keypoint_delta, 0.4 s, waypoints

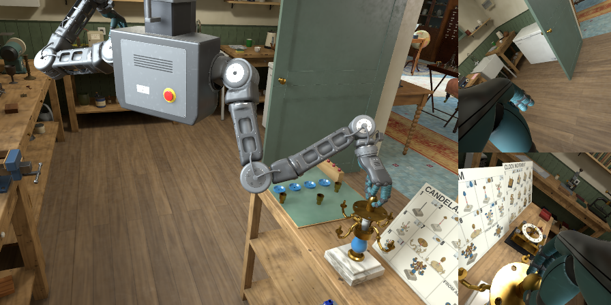R 479 579 864, 1 100 0, 34 0 -94, 19, tips 15 30 124, 24 64 125, 6 65 125, -10 42 56. L -498 289 1667, 0 100 0, -43 0 -90, 96, tips 15 12 123, 21 -106 124, 4 -106 125, -13 -107 122. Base. Camera 861, 3 46 89, 100 -6 0

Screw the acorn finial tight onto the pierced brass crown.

R500500500505500487495500515t503522492i498489496m500490495r500499501 L500500499
